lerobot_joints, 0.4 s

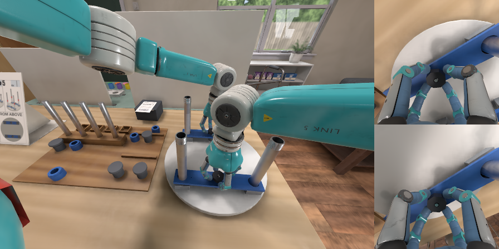R joints 67 -1 -85 67 -113 75 45, 365 78 853, 0 0 -100, -79 -62 0, 33, tips 0 -23 124, 23 0 123, 0 23 124, -23 0 124. L joints 60 23 -67 54 -112 75 -10, 542 170 853, 0 0 -100, 63 -77 0, 34, tips 0 24 123, 24 0 123, 0 -23 124, -23 0 123. Torso joints 564. Base. Head 32 36. Camera 151 47 1174, 69 43 -59, 53 -85 0
{"right_j1.pos": 67.3, "right_j2.pos": -0.9, "right_j3.pos": -85.2, "right_j4.pos": 66.9, "right_j5.pos": -113.0, "right_j6.pos": 75.3, "right_j7.pos": 45.4, "right_grip.pos": 26, "right_thumb_x.pos": 0.0, "right_thumb_y.pos": -23.4, "right_thumb_z.pos": 123.6, "right_index_x.pos": 23.4, "right_index_y.pos": 0.0, "right_index_z.pos": 123.4, "right_middle_x.pos": 0.0, "right_middle_y.pos": 23.4, "right_middle_z.pos": 123.5, "right_ring_x.pos": -23.0, "right_ring_y.pos": 0.0, "right_ring_z.pos": 123.9, "left_j1.pos": 60.1, "left_j2.pos": 23.3, "left_j3.pos": -67.3, "left_j4.pos": 54.2, "left_j5.pos": -112.3, "left_j6.pos": 74.9, "left_j7.pos": -9.6, "left_grip.pos": 27, "left_thumb_x.pos": 0.0, "left_thumb_y.pos": 23.9, "left_thumb_z.pos": 122.8, "left_index_x.pos": 23.6, "left_index_y.pos": 0.0, "left_index_z.pos": 123.5, "left_middle_x.pos": 0.0, "left_middle_y.pos": -23.3, "left_middle_z.pos": 123.6, "left_ring_x.pos": -22.8, "left_ring_y.pos": 0.0, "left_ring_z.pos": 123.2, "t1.pos": 563.9, "forward.pos": 0.0, "left.pos": 0.0, "turn_left.pos": 0.0, "pan.pos": 32.0, "tilt.pos": 36.0}

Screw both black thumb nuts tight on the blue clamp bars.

{"right_j1.pos": 71.3, "right_j2.pos": -0.6, "right_j3.pos": -90.2, "right_j4.pos": 67.2, "right_j5.pos": -107.5, "right_j6.pos": 71.3, "right_j7.pos": -4.4, "right_grip.pos": 32, "right_thumb_x.pos": 0.0, "right_thumb_y.pos": -26.1, "right_thumb_z.pos": 122.7, "right_index_x.pos": 26.2, "right_index_y.pos": 0.0, "right_index_z.pos": 122.7, "right_middle_x.pos": 0.0, "right_middle_y.pos": 26.0, "right_middle_z.pos": 122.7, "right_ring_x.pos": -27.5, "right_ring_y.pos": 0.0, "right_ring_z.pos": 123.0, "left_j1.pos": 58.4, "left_j2.pos": 22.4, "left_j3.pos": -63.1, "left_j4.pos": 53.9, "left_j5.pos": -115.9, "left_j6.pos": 77.1, "left_j7.pos": 41.0, "left_grip.pos": 29, "left_thumb_x.pos": 0.0, "left_thumb_y.pos": 25.3, "left_thumb_z.pos": 122.8, "left_index_x.pos": 25.6, "left_index_y.pos": 0.0, "left_index_z.pos": 122.8, "left_middle_x.pos": 0.0, "left_middle_y.pos": -24.2, "left_middle_z.pos": 122.6, "left_ring_x.pos": -24.3, "left_ring_y.pos": 0.0, "left_ring_z.pos": 122.8, "t1.pos": 563.8, "forward.pos": 0.0, "left.pos": 0.0, "turn_left.pos": 0.0, "pan.pos": 32.0, "tilt.pos": 36.0}
